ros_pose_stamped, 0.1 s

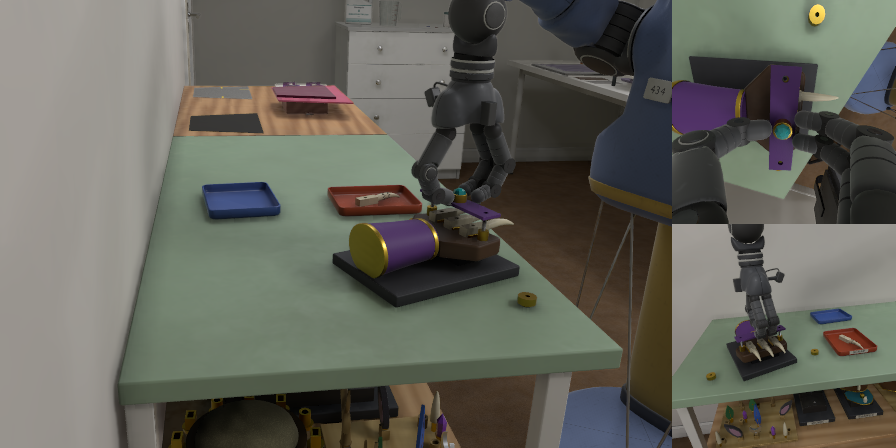R 716 35 921, -1 0 -100, -100 1 1, 25, tips 0 -26 159, 15 21 160, -15 22 160. Camera 1366 749 1225, -49 -80 -34, -86 51 3
pose: {position: {x: 0.7163, y: 0.0345, z: 0.9206}, orientation: {x: 0.704, y: -0.710, z: -0.001, w: 0.003}}
gripper: {position: 0.0250}
thumb: {thumb_x: 0.0000, thumb_y: -0.0260, thumb_z: 0.1589}
index: {index_x: 0.0152, index_y: 0.0215, index_z: 0.1602}
middle: {middle_x: -0.0152, middle_y: 0.0216, middle_z: 0.1603}

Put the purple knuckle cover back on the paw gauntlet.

pose: {position: {x: 0.7162, y: 0.0349, z: 0.9188}, orientation: {x: 0.704, y: -0.710, z: 0.000, w: 0.002}}
gripper: {position: 0.0104}
thumb: {thumb_x: 0.0000, thumb_y: -0.0193, thumb_z: 0.1559}
index: {index_x: 0.0152, index_y: 0.0171, index_z: 0.1582}
middle: {middle_x: -0.0152, middle_y: 0.0172, middle_z: 0.1581}
